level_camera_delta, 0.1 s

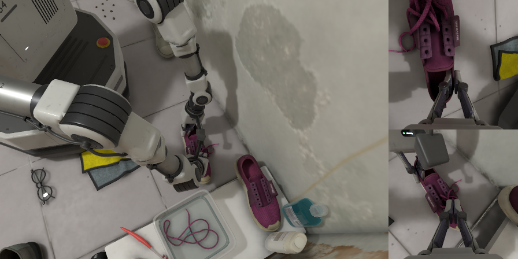R 75 834 262, 28 80 53, 95 -15 -29, 2. L 13 886 377, -22 94 -26, -95 -26 -17, 4. Camera 947, 5 91 40, 100 -5 0

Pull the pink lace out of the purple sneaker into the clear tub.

R500500500500500500516 L499502501500500500497
